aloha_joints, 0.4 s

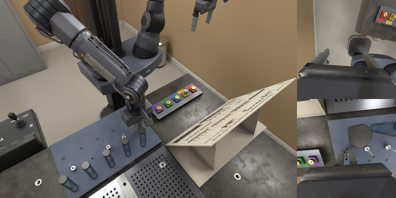R joints 14 29 16 102 -35 54 28, 458 -248 53, 0 0 -100, -12 -99 0, 15. L joints -13 -10 -11 109 -22 82 5, 311 301 239, 0 0 -100, 0 -100 0, 110. Torso joints 495. Base. Camera 762 -464 664, -48 43 -77, 67 74 0
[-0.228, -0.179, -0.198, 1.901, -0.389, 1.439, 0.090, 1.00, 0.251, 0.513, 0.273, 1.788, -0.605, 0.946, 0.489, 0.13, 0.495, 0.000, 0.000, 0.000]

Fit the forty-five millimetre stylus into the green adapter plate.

[-0.228, -0.179, -0.198, 1.901, -0.389, 1.439, 0.090, 1.00, 0.259, 0.474, 0.340, 1.767, -0.593, 1.029, 0.263, 0.00, 0.495, 0.000, 0.000, 0.000]
